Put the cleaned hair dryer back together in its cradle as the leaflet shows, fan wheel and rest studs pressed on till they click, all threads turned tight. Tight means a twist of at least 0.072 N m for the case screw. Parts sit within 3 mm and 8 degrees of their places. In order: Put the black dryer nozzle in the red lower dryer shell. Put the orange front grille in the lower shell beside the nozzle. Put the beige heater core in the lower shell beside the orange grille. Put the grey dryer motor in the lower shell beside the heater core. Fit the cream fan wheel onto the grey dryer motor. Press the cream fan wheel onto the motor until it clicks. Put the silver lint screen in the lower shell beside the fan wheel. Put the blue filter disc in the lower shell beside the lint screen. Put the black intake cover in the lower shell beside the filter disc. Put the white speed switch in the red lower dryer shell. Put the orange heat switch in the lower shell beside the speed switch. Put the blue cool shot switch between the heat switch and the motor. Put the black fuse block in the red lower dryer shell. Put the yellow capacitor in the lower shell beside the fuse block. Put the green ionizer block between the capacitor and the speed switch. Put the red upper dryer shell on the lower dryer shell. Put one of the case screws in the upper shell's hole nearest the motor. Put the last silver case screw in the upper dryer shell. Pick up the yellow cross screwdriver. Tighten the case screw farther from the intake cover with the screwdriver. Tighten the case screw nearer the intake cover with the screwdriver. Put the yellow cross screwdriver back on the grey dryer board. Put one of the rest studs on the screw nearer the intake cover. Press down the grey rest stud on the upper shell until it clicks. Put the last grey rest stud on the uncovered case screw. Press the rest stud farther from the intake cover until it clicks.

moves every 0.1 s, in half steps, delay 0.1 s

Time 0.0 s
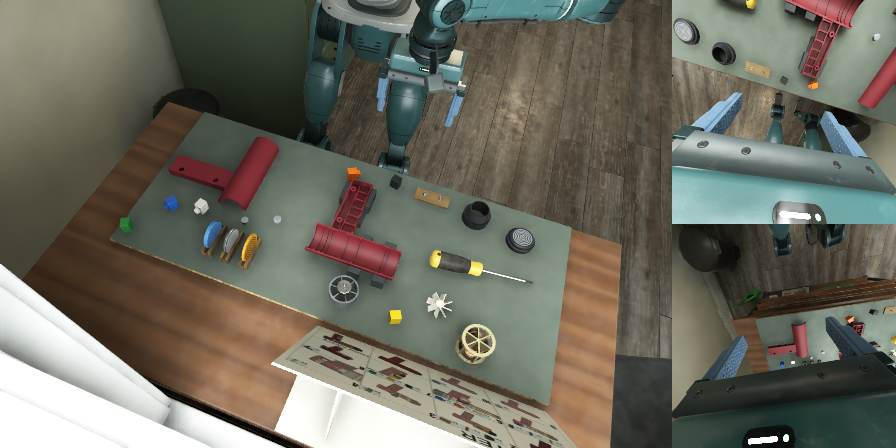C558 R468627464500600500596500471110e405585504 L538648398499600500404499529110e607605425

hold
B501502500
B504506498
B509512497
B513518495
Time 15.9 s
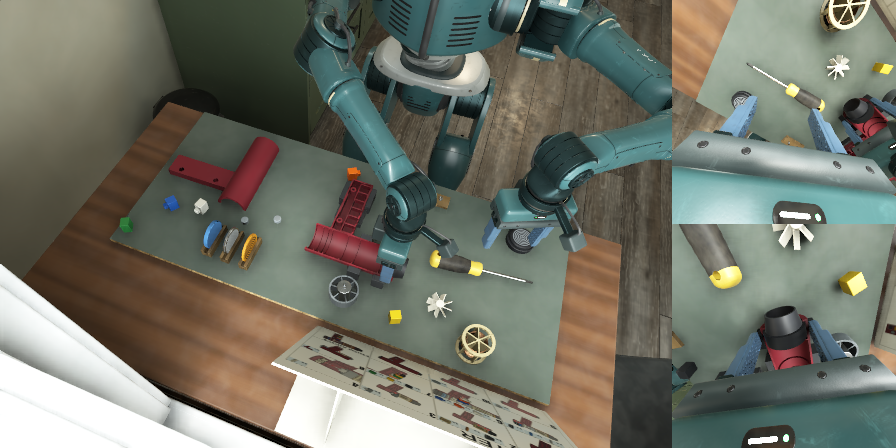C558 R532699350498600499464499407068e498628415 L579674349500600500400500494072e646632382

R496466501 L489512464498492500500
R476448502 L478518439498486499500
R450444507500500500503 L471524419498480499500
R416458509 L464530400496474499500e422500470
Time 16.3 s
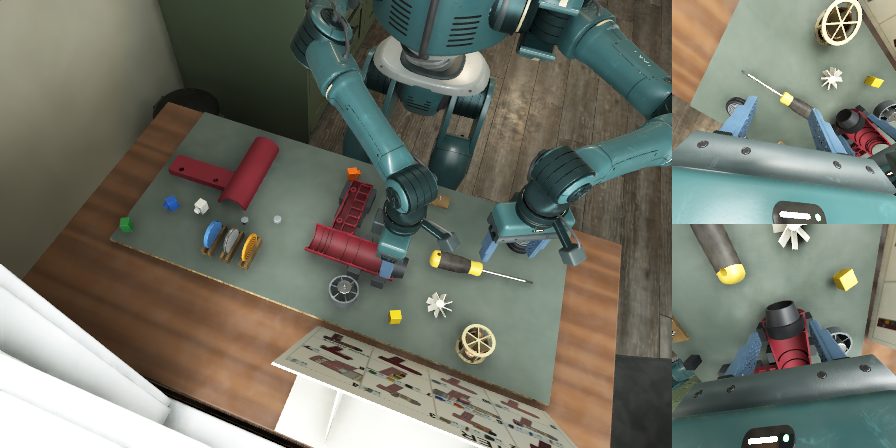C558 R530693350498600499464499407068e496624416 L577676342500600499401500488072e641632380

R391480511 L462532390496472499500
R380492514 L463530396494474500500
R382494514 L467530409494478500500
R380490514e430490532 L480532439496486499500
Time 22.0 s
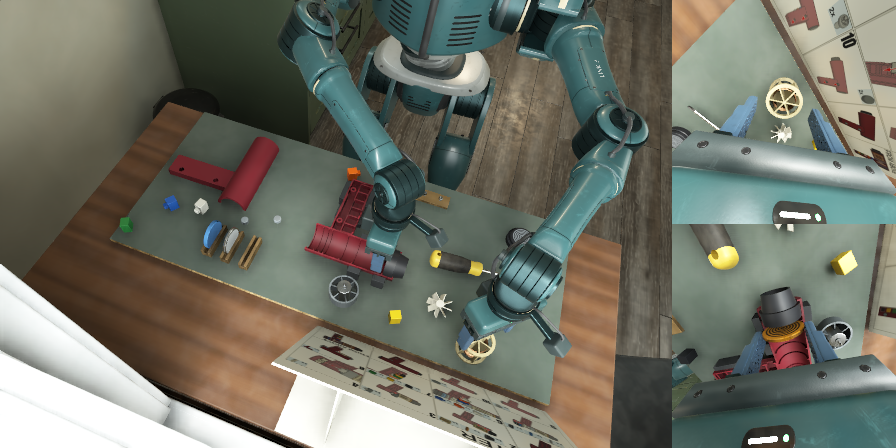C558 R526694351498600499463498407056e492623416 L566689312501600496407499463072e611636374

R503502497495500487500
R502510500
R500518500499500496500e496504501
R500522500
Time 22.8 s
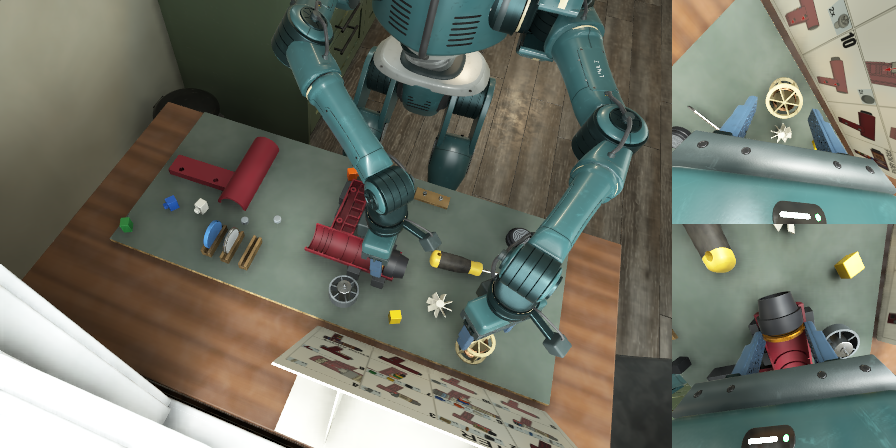C558 R527699351505600497463499407056e489625417 L566689312501600496407499463072e611636374

hold
R500500500500500500512
hold
hold
hold
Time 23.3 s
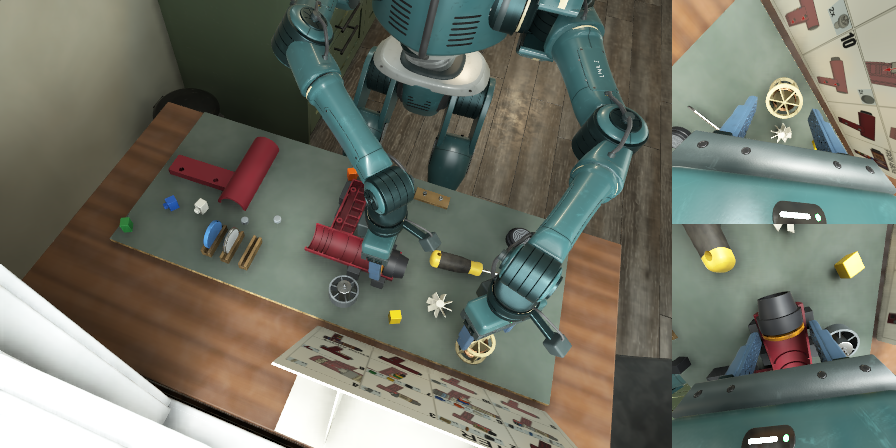C558 R527699351505600497463499407068e489625417 L566689312501600496407499463072e611636374

hold
hold
R500486500 L500514500
R500472500 L498528499500498500500
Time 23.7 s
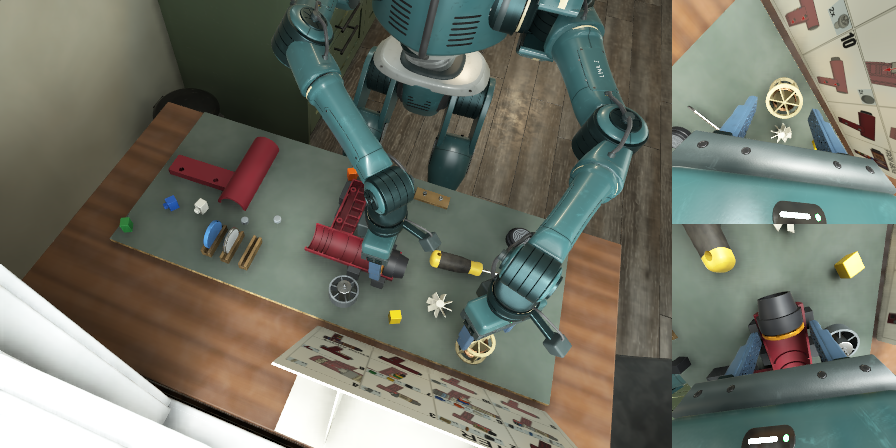C558 R527699351505600497463499407068e489625417 L566689312501600496407499463072e611636374

R500454500 L498542499
R500446500 L498546500
R500448500 L500550500
R500462500 L500550500
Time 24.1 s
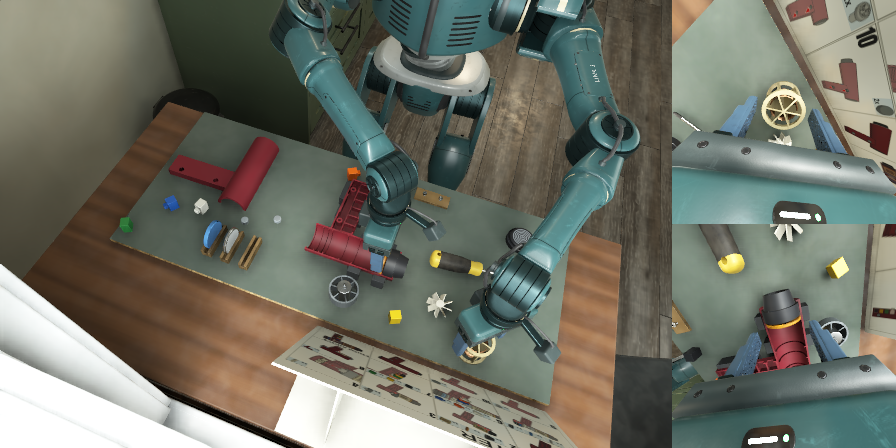C558 R527690351505600497463499407068e488621417 L566698312501600496407499462072e610639374

R500482500 L500542500
R500494500 L500534500
L500518500
hold
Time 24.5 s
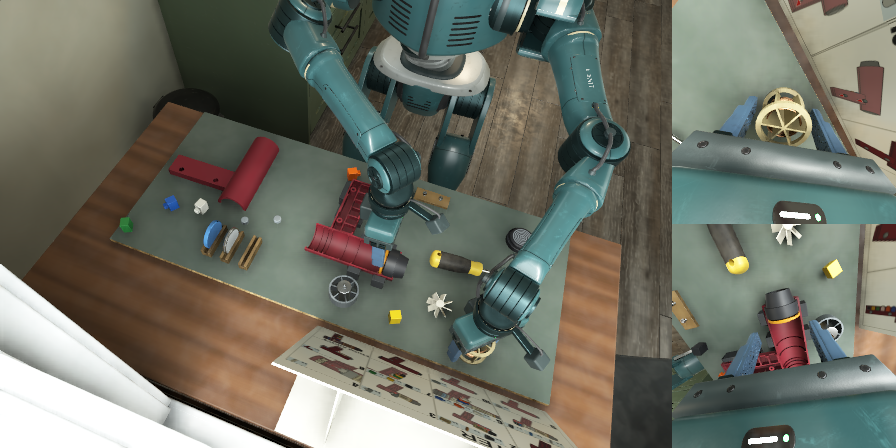C558 R527686351505600497463499407068e488618418 L566706312501600496407499462072e609644375

hold
L500500500500500500481
hold
hold
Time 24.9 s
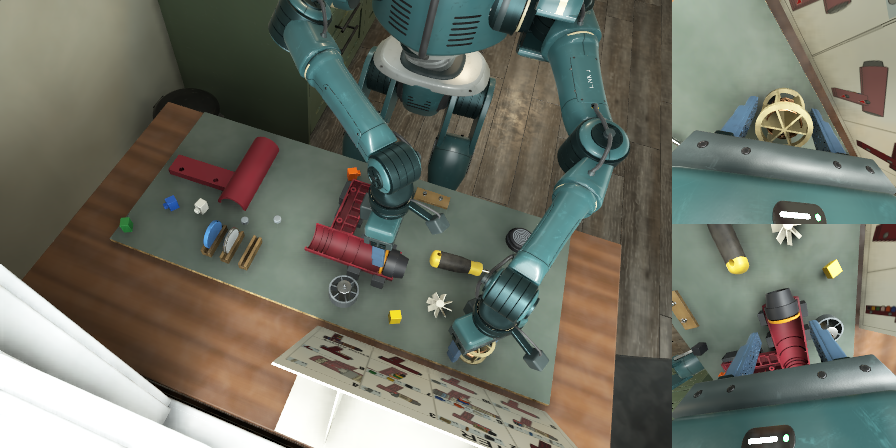C558 R527686351505600497463499407068e488618418 L566707312501600496407499462066e609644375

hold
hold
hold
R500484500500502500500 L500500500500500500496
R499470502501508498497
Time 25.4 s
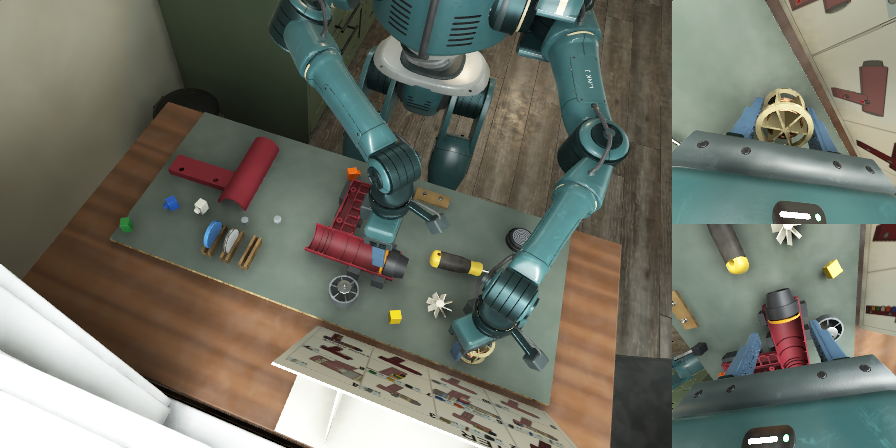C558 R527686351505600497463499407068e488618418 L566707312501600496407499462056e609644375

R492464508506528492500
R486468516512552489500
R482470519517566487500
R483474521521572486500 L500498500
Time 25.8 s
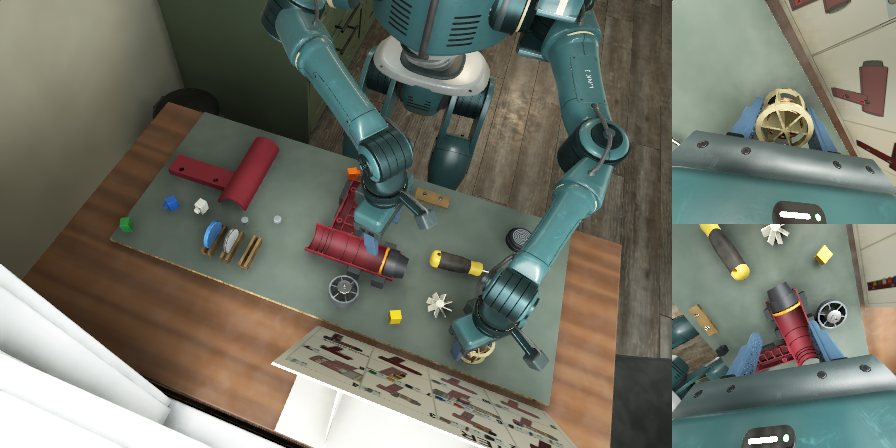C558 R525679353510599500440506420065e485615419 L566707312501600496407499462056e609644375

R483476521524572488500 L502484500
R483474521526572489500e477484514 L500466500
R481472523529572491500 L490444511497500505500
R481474523529570493500 L477430524494498510500
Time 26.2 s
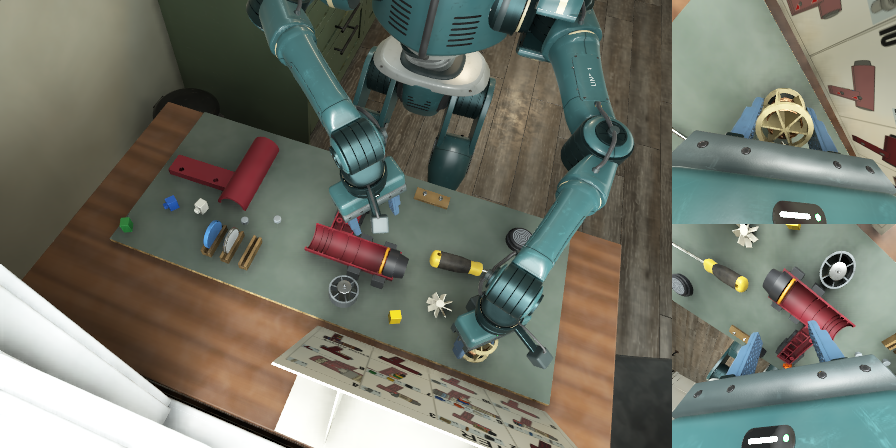C558 R522674357521598508412522458065e480613422 L566703312501600496407499462056e610642374

R481476521530568495500 L457440548490498519500
R483476521532564496500 L439462569486496526500
R482476519534564495500 L429474584484496533500
R483474521536566497500 L422472590482496535500
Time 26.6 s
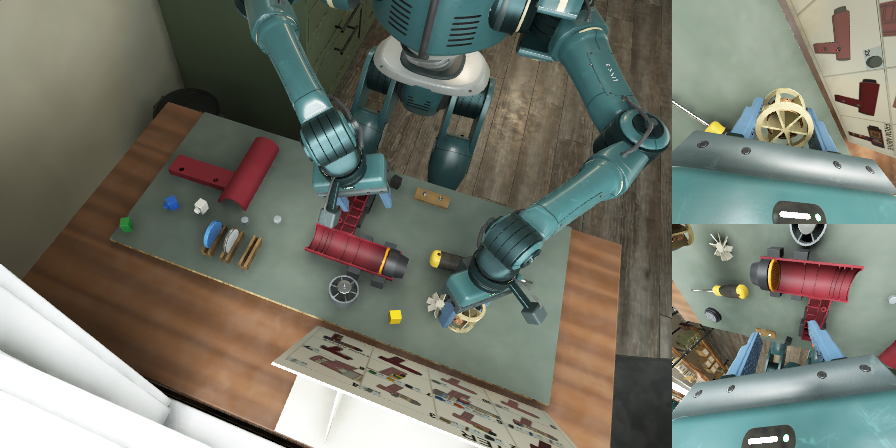C558 R518669362531594515405530511065e475610424 L558692321489599488409485461056e622639375

R481474521539568498500 L418470593481496538500
R481474521542564502500 L420470593483496537500
R483474521544562501500 L422470592483496537500
R484474519542558502500e490488509 L420470593483496537500
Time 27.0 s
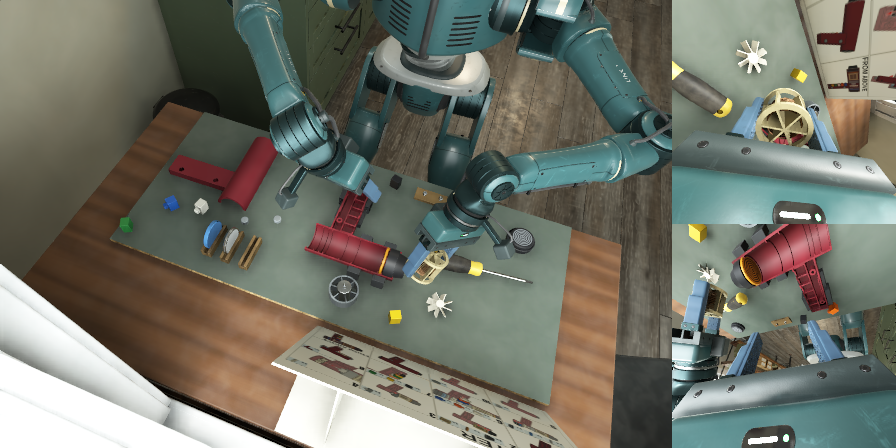C558 R513663367543587523427518566065e470609427 L540685343462588473420454463056e633642377

R486480516534546504500 L420468593485496537500
R488486511526532504500 L423468594485498537500
R494494508515518500500 L431470586486498535500
R499498502506506500500 L438474574488498532500
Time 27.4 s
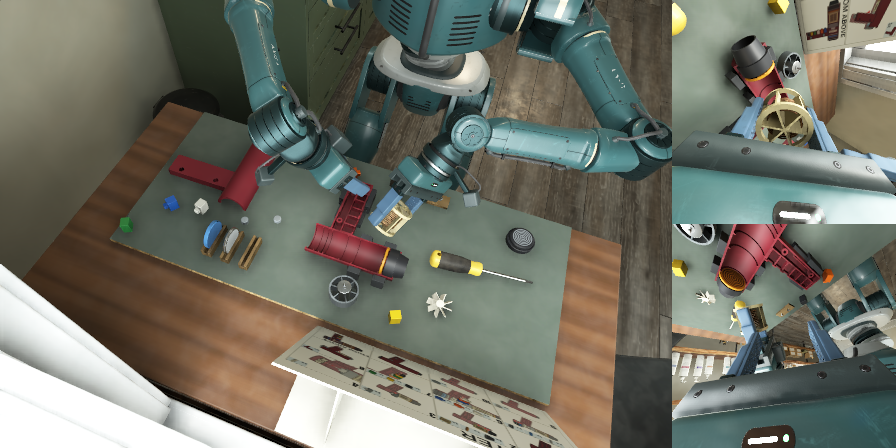C558 R511659370550582527451500587065e468607428 L524678363441571462436430468056e631646378

L454480555489498523500e468522498
L470486537494500516500
R500500500 L484492519
L494498508499500502500
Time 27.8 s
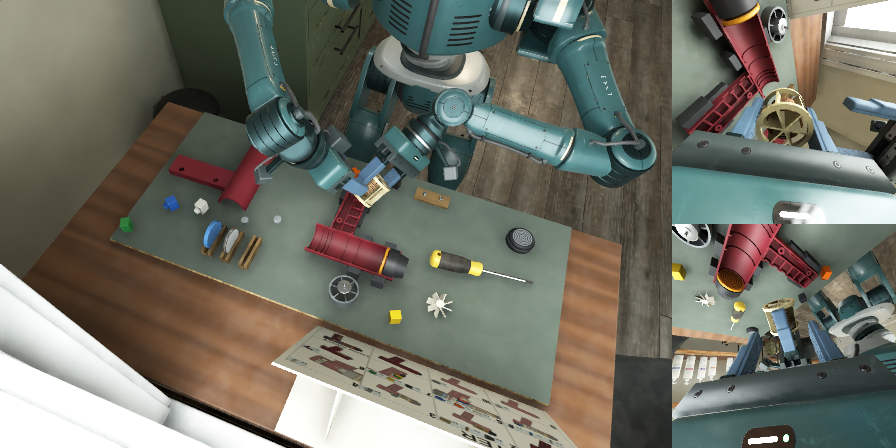C558 R511659370550582528452499588065e468607428 L515674374431559458448419472056e625651377

hold
hold
hold
R507510502
R512518507
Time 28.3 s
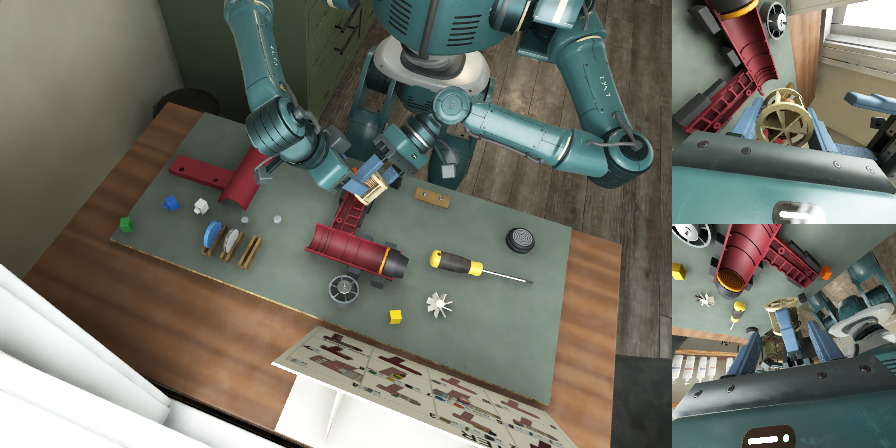C558 R511659370550582528452499588065e468607428 L515674374431558457449419472056e625652377

R517528510500502498500
R517530510
R519532510
R521532509
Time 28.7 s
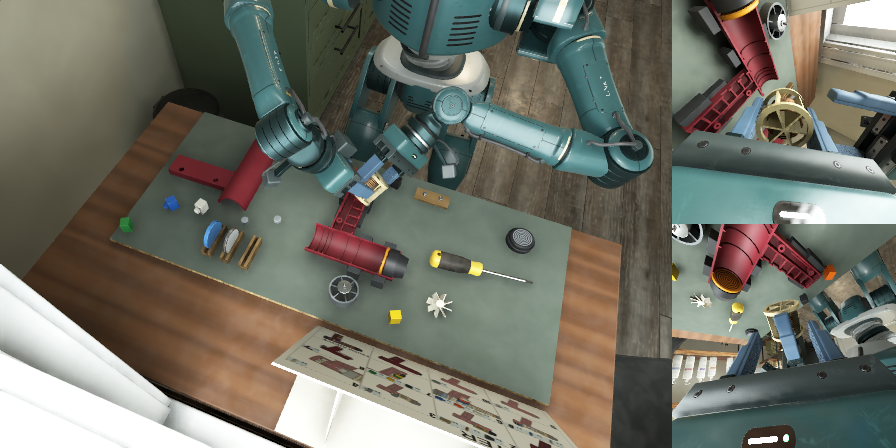C558 R514664372551582528453500588065e467608429 L515674374431558457449419472056e625652377

R519530510
R515522509
R507512504
R502504501
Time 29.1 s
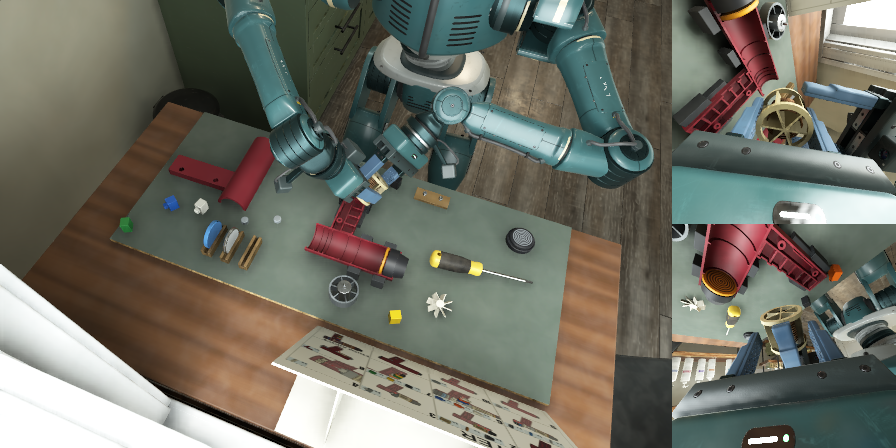C558 R518670374551582528453500588065e466610429 L515674374431558457449419472056e625652377

hold
hold
R500500500500500500480
hold
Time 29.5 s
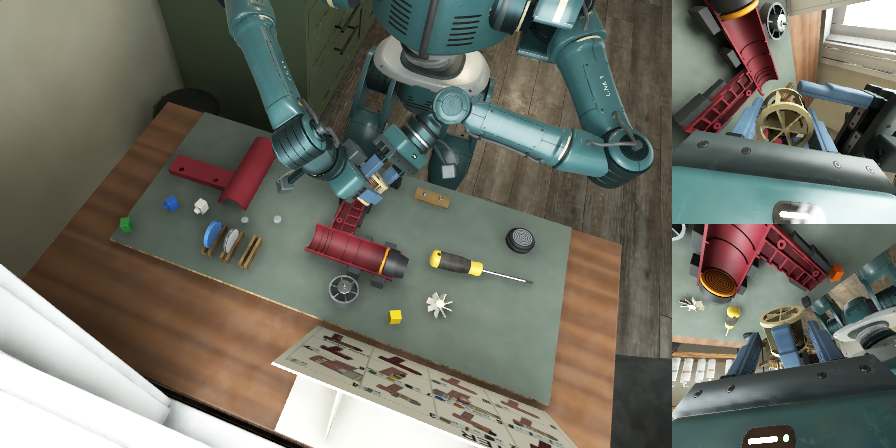C558 R518670374551582528453500588063e466610429 L515674374431558457449419472056e625652377

hold
hold
hold
hold
R500500498500500500496 L498498500500500500516
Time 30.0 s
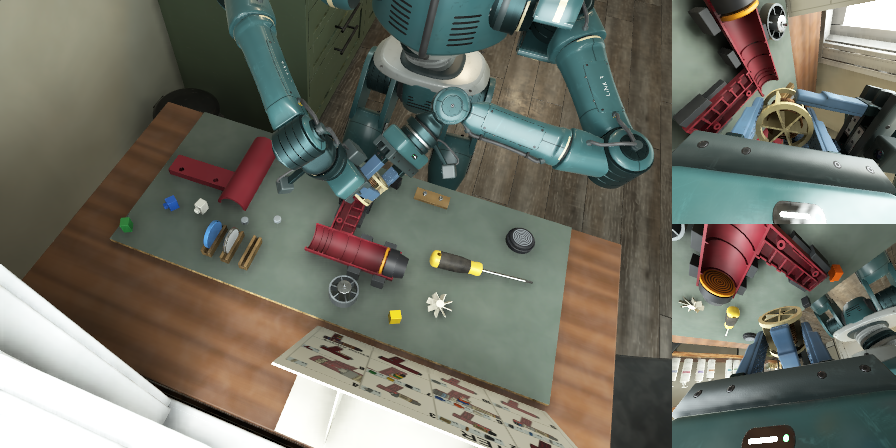C558 R518670374551582528453500588048e466610429 L515674374431558457449419472056e625652377

hold
R500500500
hold
hold
hold
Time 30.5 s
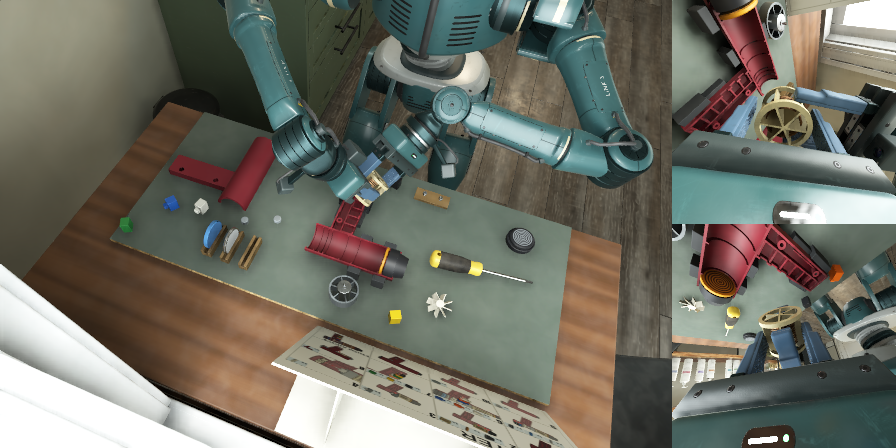C558 R518671374551582528453500588048e466610429 L515674374431558457449419472072e624652377

L512492507
L527480516
L546462527
L561454530501500498500
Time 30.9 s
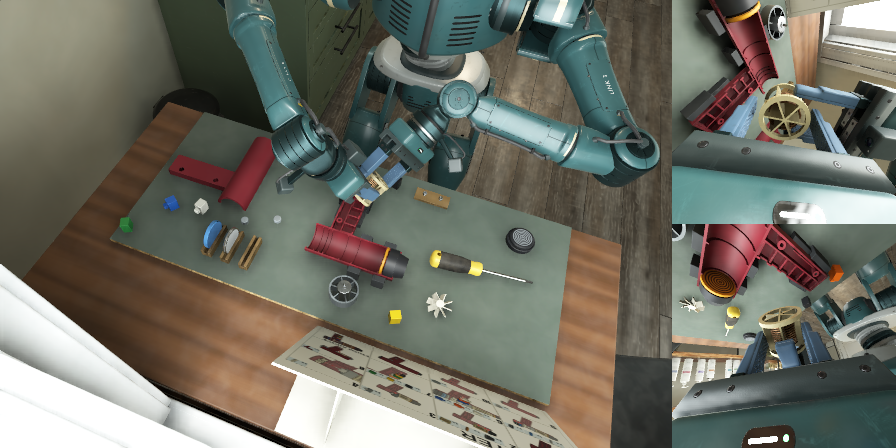C558 R518670374551582528453500588048e466610429 L518671376431558457449419472072e626651378

R501502496492490500500 L584468507508502483500
R502504491483478498500 L601490476517502469500
R502508485473462499500 L609508449523504459500
R503510481463448499500 L610518437525504454500
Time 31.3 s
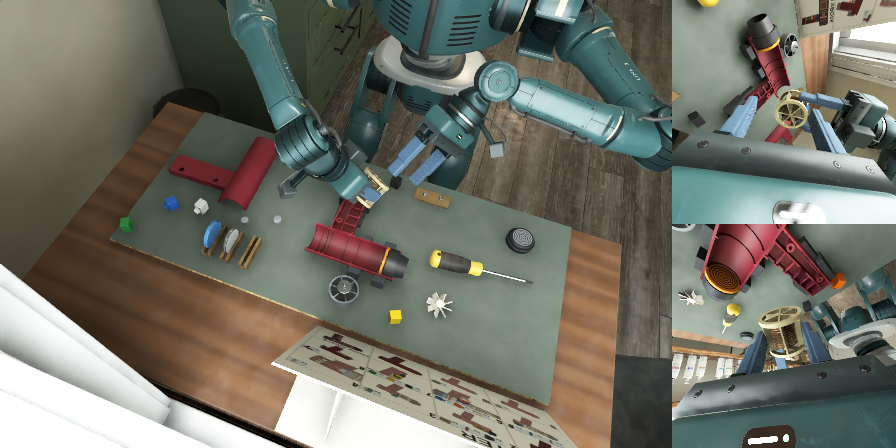C558 R518671373548583526443507582048e467610428 L537666375441571463437430467072e640642380

R503512479459442500500 L607522434527504454500
R503512479459438500500e516498492 L609524433527506452500
R502512477461434502500 L609524433527506452500
R502510477464434503500 L605522436525506454500
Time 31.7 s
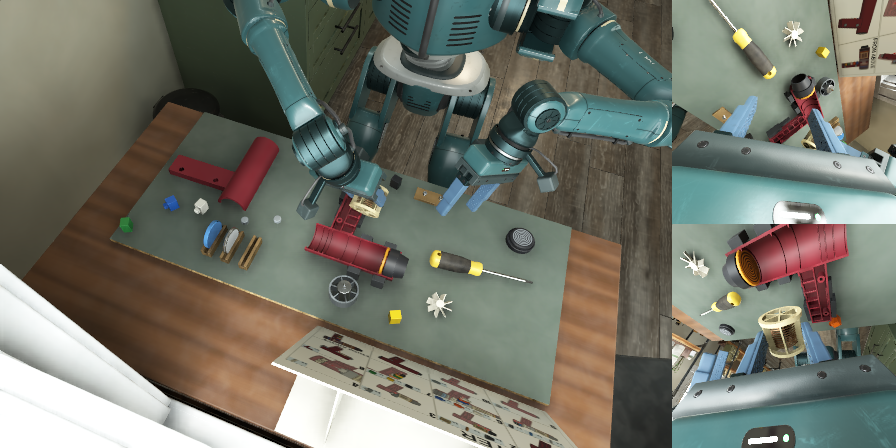C558 R519673368537591520414525545048e470611426 L560671361468593480417462460072e650636384

R503512479466434505500 L595516443525504459500
R503512479468432504500 L579514453520504466500
R502510477470430505500 L559510464514504474500
R502510477473430507500 L539508476510502483500
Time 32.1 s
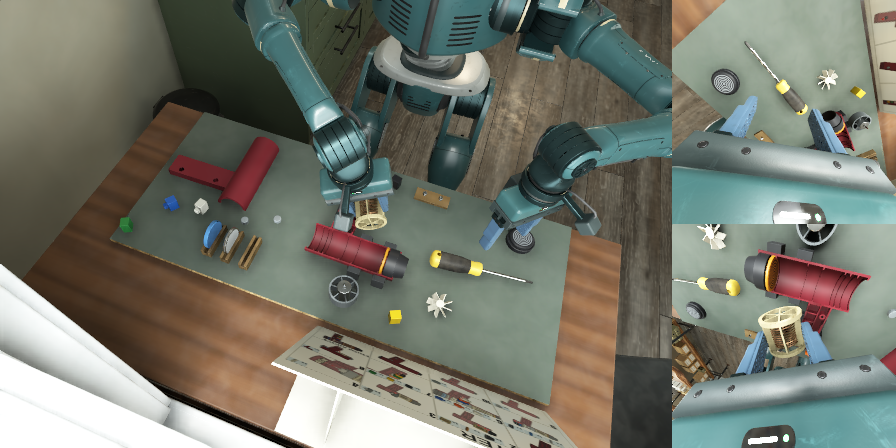C558 R519676364525596514404527491048e474612424 L578674349493600497409493459072e649634384

R502510477476430510500 L519504487504500491500
R503510479476428510500
R503510479478428512500e525498492 L500500500
R502512477481428513500e527500491 Le500492500
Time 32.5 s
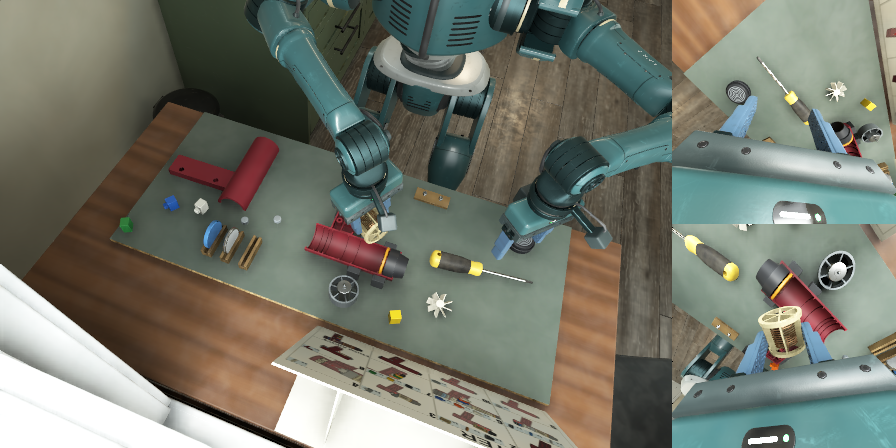C558 R520678359512599506421514440048e478614422 L582674347499600500408499460072e647633383

R502520477485432514500e527506491
R501532481489436513500
R501546487492456510500
R500554492495476505500
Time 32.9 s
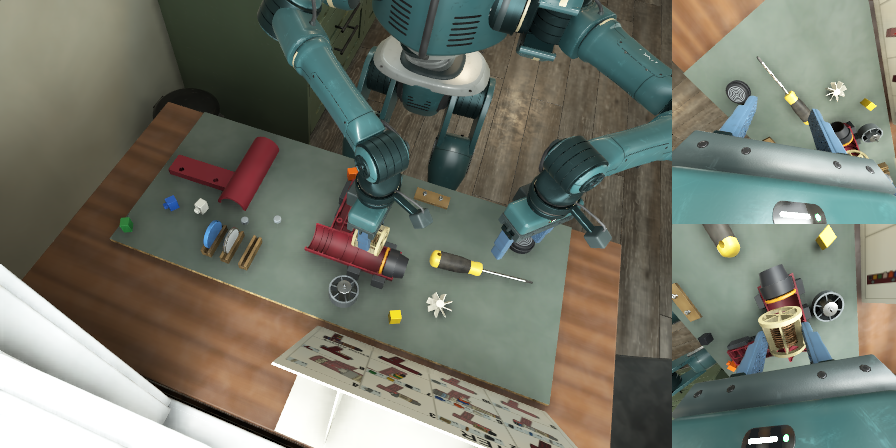C558 R520682355501600501453501412048e484615420 L582674347499600499408499460072e647632383

R501552498499490502500
R500540500
R500522500
hold
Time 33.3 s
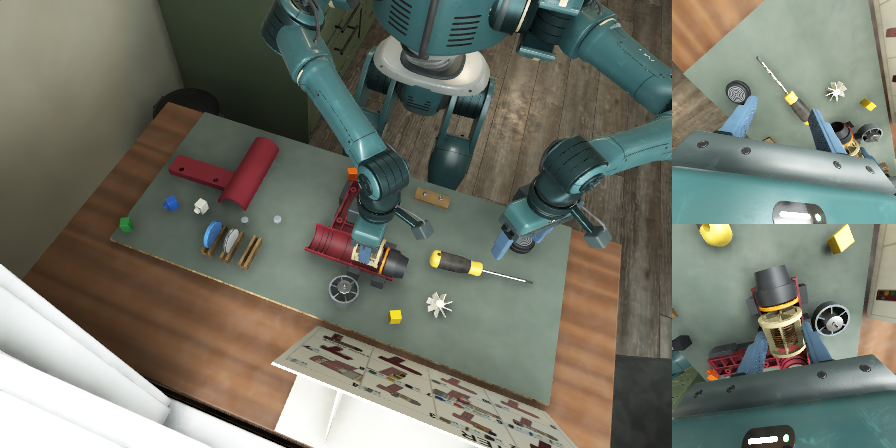C558 R520693354498600499464498407048e485620418 L582674347499600499408499460072e647632383

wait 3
R502500500
R504502499500502500500
R504510499
R502518500
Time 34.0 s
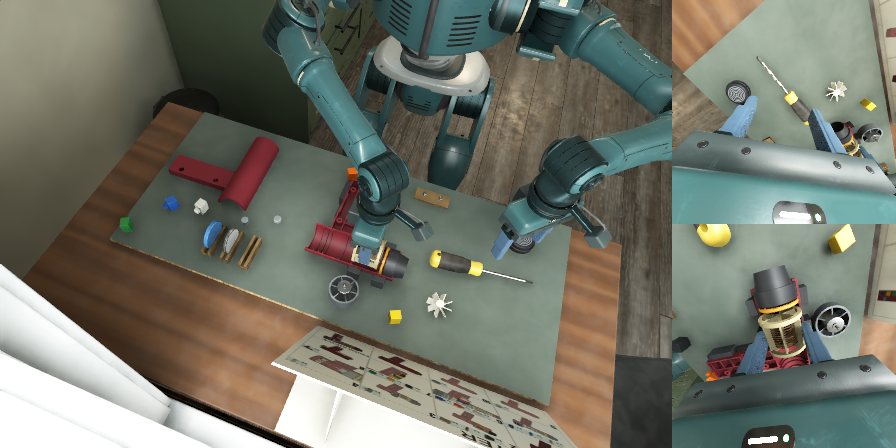C558 R521693353498600499463498407048e485621418 L582674347499600499408499460072e647632383

R500524500
R500522500
R500514500
hold
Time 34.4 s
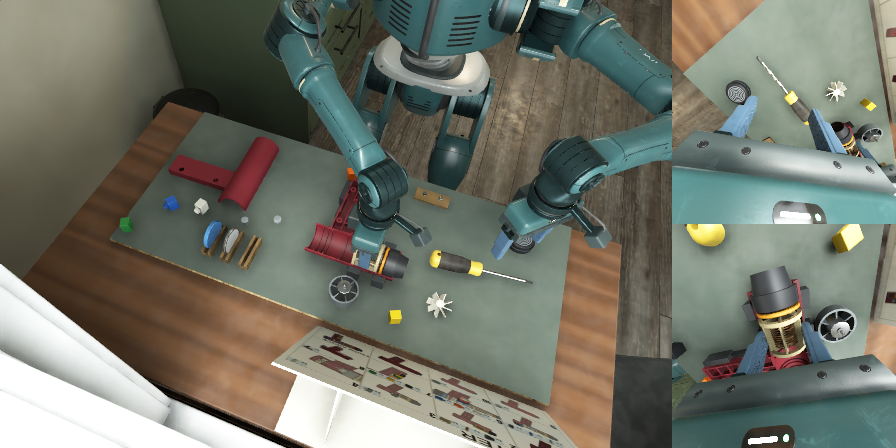C558 R521698353498600499463498407048e486623418 L582674347499600499408499460072e647632383

R500500500
hold
R500500500500500500512
hold
